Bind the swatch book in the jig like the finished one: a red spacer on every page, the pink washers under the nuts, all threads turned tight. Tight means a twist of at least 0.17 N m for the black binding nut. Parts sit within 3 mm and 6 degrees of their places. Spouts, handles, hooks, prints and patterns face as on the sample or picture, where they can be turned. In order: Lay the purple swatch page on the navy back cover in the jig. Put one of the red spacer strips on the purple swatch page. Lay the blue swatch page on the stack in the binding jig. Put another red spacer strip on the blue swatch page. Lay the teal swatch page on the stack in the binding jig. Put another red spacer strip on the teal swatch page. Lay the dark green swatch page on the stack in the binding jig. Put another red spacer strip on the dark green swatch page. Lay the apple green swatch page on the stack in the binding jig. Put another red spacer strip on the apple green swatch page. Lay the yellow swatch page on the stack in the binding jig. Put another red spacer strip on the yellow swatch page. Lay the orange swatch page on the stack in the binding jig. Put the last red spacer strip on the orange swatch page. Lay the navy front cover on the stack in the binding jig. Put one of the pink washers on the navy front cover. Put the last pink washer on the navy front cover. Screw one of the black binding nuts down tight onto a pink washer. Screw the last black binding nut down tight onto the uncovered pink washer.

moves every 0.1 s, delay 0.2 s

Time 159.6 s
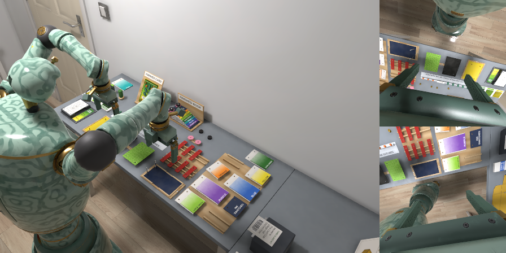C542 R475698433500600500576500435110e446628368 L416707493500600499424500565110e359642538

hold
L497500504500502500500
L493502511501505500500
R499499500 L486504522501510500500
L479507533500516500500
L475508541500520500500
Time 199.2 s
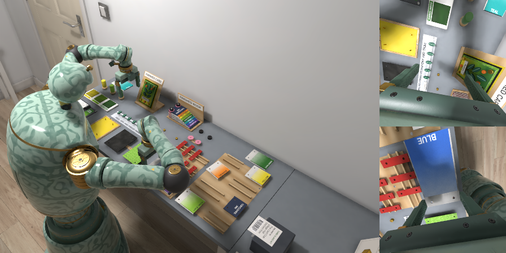C542 R459758472500600500434500425080e488700406 L421738579500600500566500575110e354697602

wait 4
R499500500
R497500501
R496501503500499500500
R496501503
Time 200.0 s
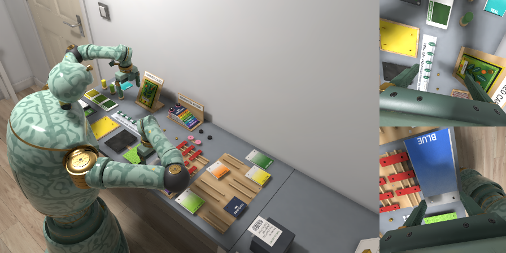C542 R459758473500600500434500425080e488700406 L421738579500600500566500575110e354697602

R496501503
R496501503
R497503502500499500500
R498504501
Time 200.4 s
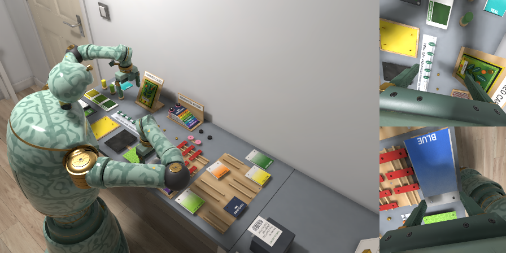C542 R457759474500600500435500424080e489701409 L421738579500600500566500575110e354697602

R499504500
R500504499
R500505499
R500505500
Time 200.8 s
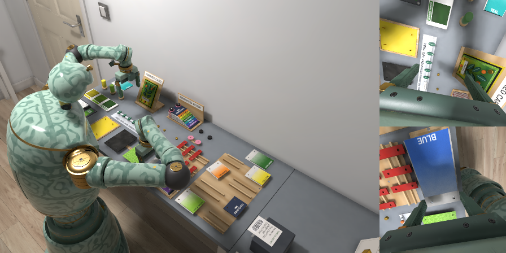C542 R457760475500600500435500424080e489702409 L421738579500600500566500575110e354697602

R500505500
R499504500
R499504499
R500504499
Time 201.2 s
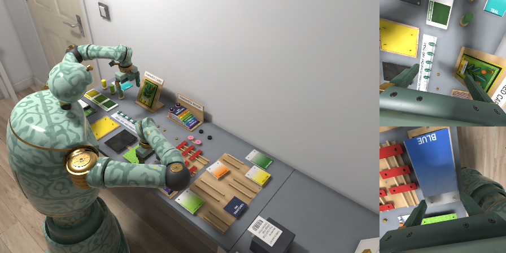C542 R457763475500600500435500424080e489703409 L421738579500600500566500575110e354697602

R500503500
hold
hold
hold
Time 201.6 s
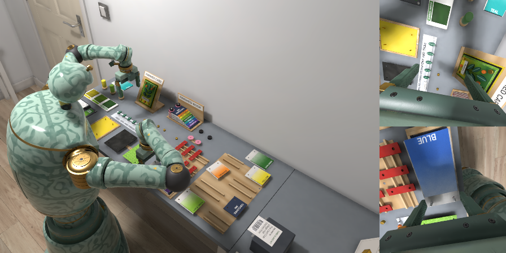C542 R457765475500600500435500424080e489704410 L421738579500600500566500575110e354697602

R499507499
R499515499
R500517500
R500515500500500500510
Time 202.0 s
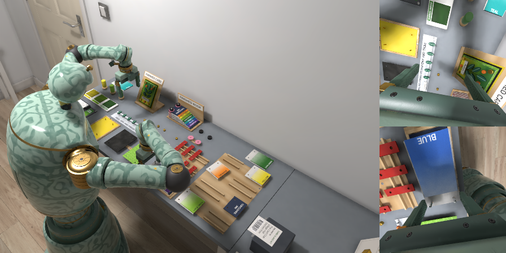C542 R457769474500600500435500424080e489706410 L421738579500600500566500575110e354697602

R499509499500500500508
hold
hold
hold
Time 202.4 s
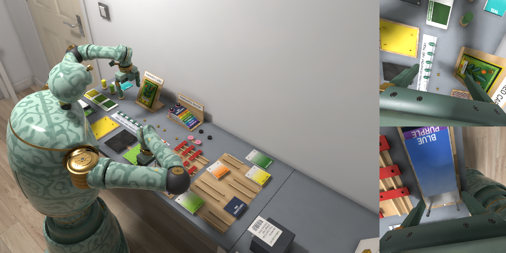C542 R457772474500600500435500424088e489708410 L421738579500600500566500575110e354697602

hold
R500493500
R500484500
R500471500e500488498
R503464501
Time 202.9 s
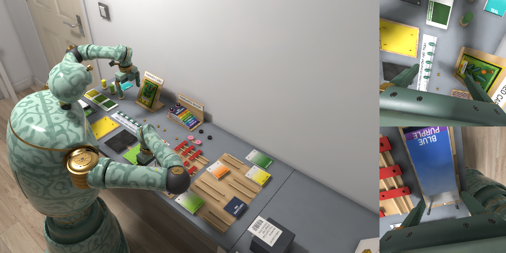C542 R457767474500600500435500424088e489706410 L421738579500600500566500575110e354697602

R516473509
R531487518500501500500
R539498523
R541503524
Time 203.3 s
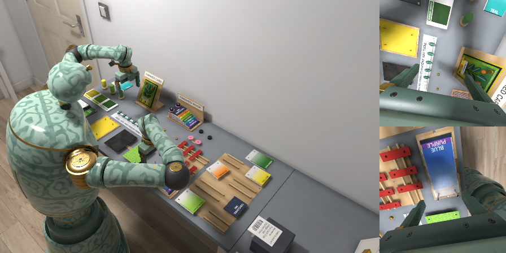C542 R464758478499600500435500424088e489701410 L421738579500600500566500575110e354697602

R539508522500500499500
R534513519
R521515512
R509515505
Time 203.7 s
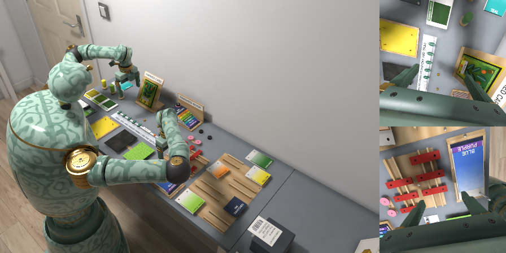C542 R480761488499600500434499425088e489701416 L421738579500600500566500575110e354697602

R502509501
R500503500
hold
hold
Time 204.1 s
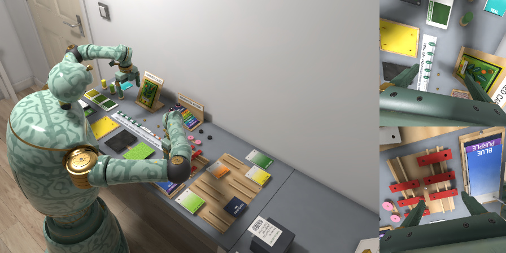C542 R483765489500600500434500424088e489703417 L421738579500600500566500575110e354697602

hold
R499504500
R498509499
R498513499
R499514500
R499512500
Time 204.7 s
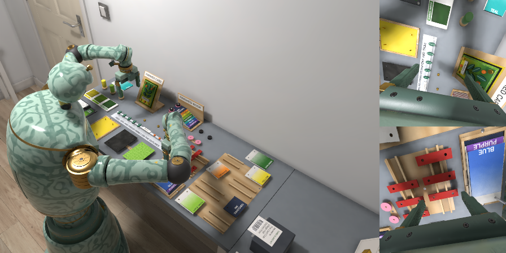C542 R482768489500600500434500425088e489705417 L421738579500600500566500575110e354697602

R499509499
hold
R500501500
R500500500500501500488
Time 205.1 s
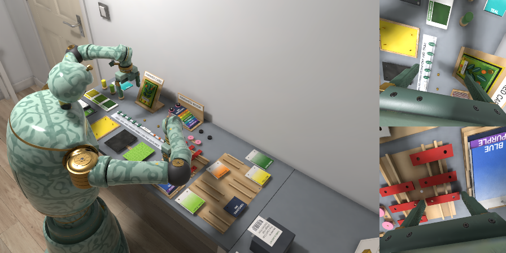C542 R482773489500600500434500425088e489707418 L421738579500600500566500575110e354697602

hold
R500499500500500500500
hold
R499499500500500500495
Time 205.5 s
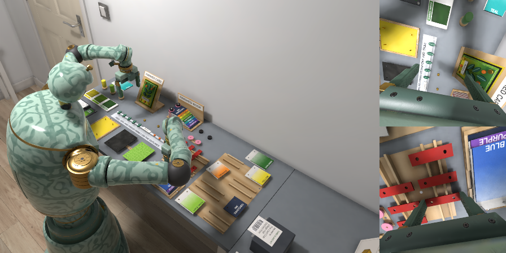C542 R482773489500600500434500425080e489708418 L421738579500600500566500575110e354697602

hold
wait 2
R500492499
R500482499
R497468497
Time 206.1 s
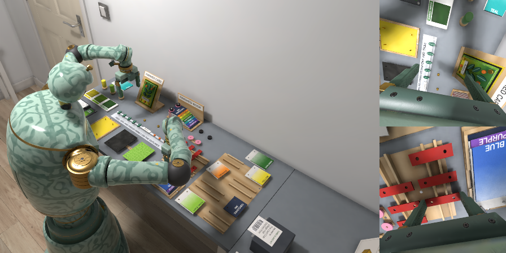C542 R482772489500600500434500425080e489707418 L421738579500600500566500575110e354697602

R491460494
R478469484
R465486474
R459497470500500500500
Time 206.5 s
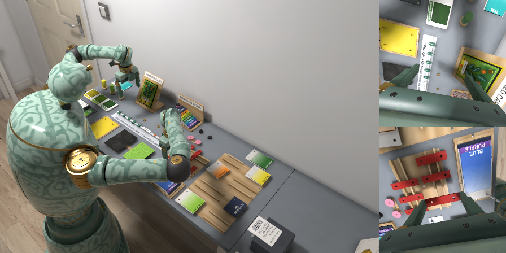C542 R478758486500600500434500425080e489699414 L421738579500600500566500575110e354697602

R460500471
R468501477
R479502485
R489501492
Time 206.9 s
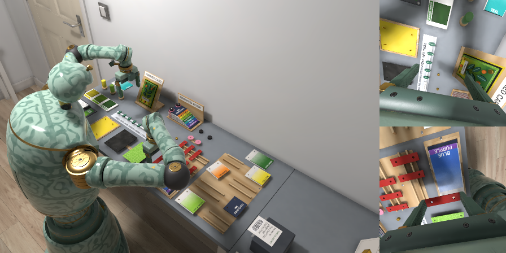C542 R462757474501600501434501425080e488700407 L421738579500600500566500575110e354697602

hold
hold
hold
hold
hold
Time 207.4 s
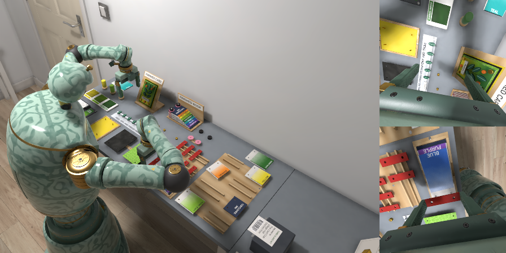C542 R459758472500600500434500425080e488700406 L421738579500600500566500575110e354697602

hold
R499500501
R497501502
R496502502
R496502503
R496501503500499500500
R496501503
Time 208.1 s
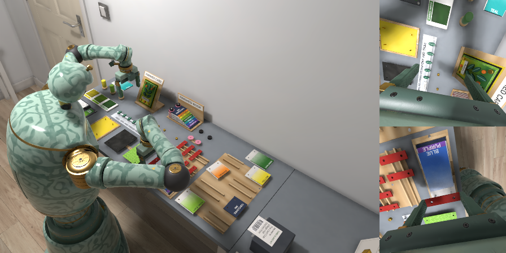C542 R458758474500600500434500425080e488701408 L421738579500600500566500575110e354697602

R497503502
R498504501
R499505500
R500505500
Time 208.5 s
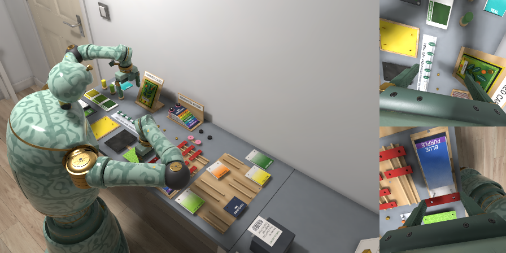C542 R457759475500600500435500424080e489701410 L421738579500600500566500575110e354697602

R500505500
R499505499
R499505499
R500504500
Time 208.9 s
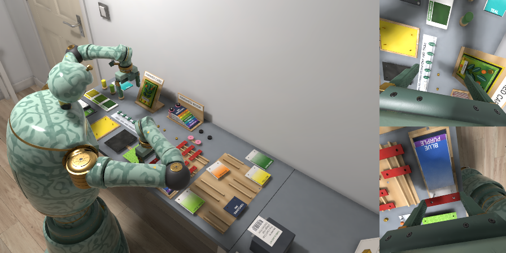C542 R457762475500600500435500424080e489703410 L421738579500600500566500575110e354697602

R500504500
R500504500
R499503499
hold
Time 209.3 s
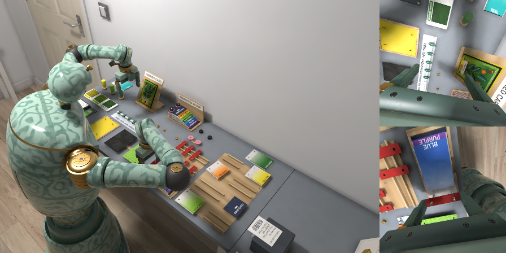C542 R457764475500600500435500424080e489704410 L421738579500600500566500575110e354697602

hold
R500500500
hold
R500503500
R500510500
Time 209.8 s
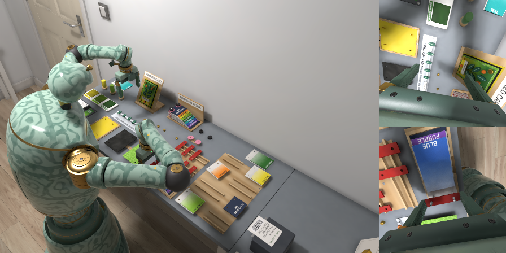C542 R457765475500600500435500424080e489704410 L421738579500600500566500575110e354697602

R499515500
R499515500
R500511500501500500510
R500505499501500500508
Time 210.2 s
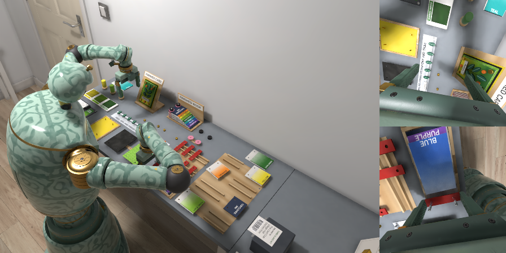C542 R457771475500600500435500424080e489707410 L421738579500600500566500575110e354697602

hold
hold
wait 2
R499491500 L496501507
R500481500 L492503516500500500497
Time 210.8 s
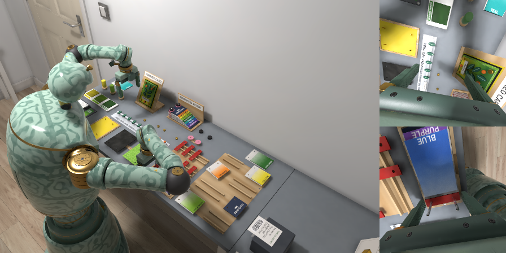C542 R457772474500600500435500424088e489708409 L421738579500600500566500575110e354697602

R501468499 L486505530
R505458496 L482507541500501500496
R516460487499500500500 L480509546
R528468478 L479509547500501500497
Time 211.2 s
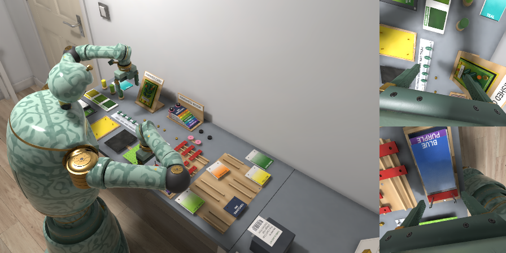C542 R458762474500600501435501424088e488701408 L417740589500600500566500575105e346700602

R537476473 L479509548
R539480471 L479508548501501500500
R540482470 L478509549
R540483470 L479509548501501500495
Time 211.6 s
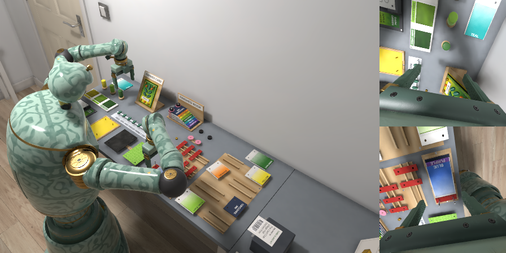C542 R470748465500600501435501424088e484694391 L408744609500600499567501574102e337702601

R540483470 L479509549
R538484472 L479509549501501500500
R528488479499500500500 L479509548501501500500
R518492486 L480509548501501500496
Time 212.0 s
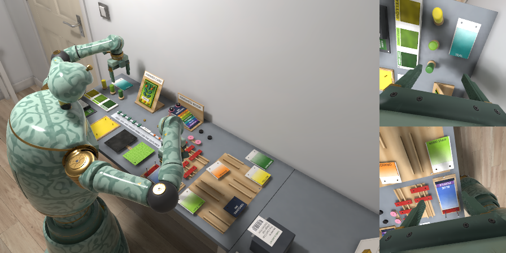C542 R489740451500600501435501424088e478692379 L398749633500600499568500573097e334704600

R510496493 L481513546
L483518540501501500500
L489528527
L495534515
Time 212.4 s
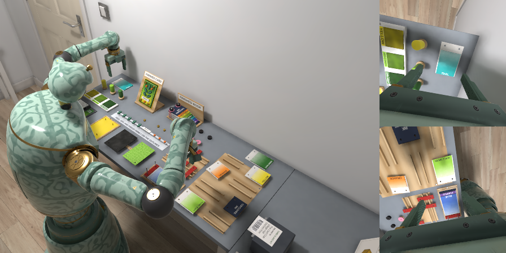C542 R495738447500600501435500424088e476691377 L390754650500600499569501572093e339706601

L499530506
L500522501
R499500499 L500511499
L500503499
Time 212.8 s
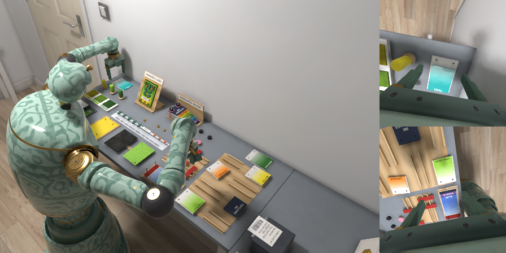C542 R495738447500600500435500424088e476691377 L388767656500600500569500572093e341709601

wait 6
L500499500
hold
hold
hold
L496503504500499500500
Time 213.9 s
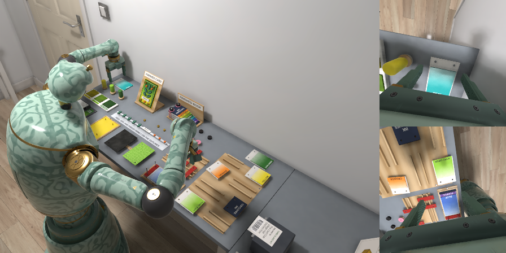C542 R494738447500600500435500424088e476691377 L388769656500600500569500572093e341710601

L493508509
L495513508500499500500
L498515504
L499512501e502500500
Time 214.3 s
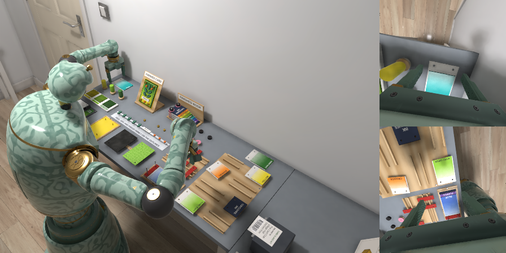C542 R494738447500600500435500424088e476691377 L387772659500600500568500573093e342711601

L499508500
hold
L500501499
L500500500500500500489
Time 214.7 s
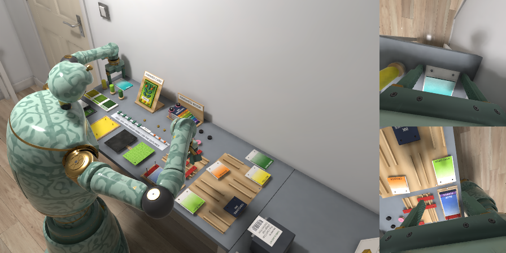C542 R494738447500600500435500424088e476691377 L386776659500600500568500573093e343711601

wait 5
L500501499
L500502499
hold
hold
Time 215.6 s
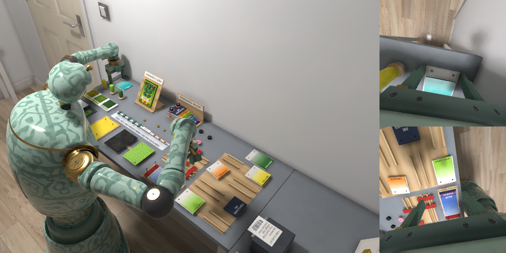C542 R494738447500600500435500424088e476691377 L386776659500600500568500573081e343711601

hold
L500502499499500500494
hold
L500502500
hold
L500502500500500501495
hold
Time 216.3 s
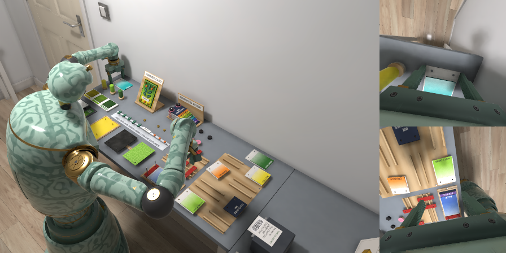C542 R494738447500600500435500424088e476691377 L386776659500600500568500573080e343711601

hold
L500496500500500500500
L500488500
L500474500
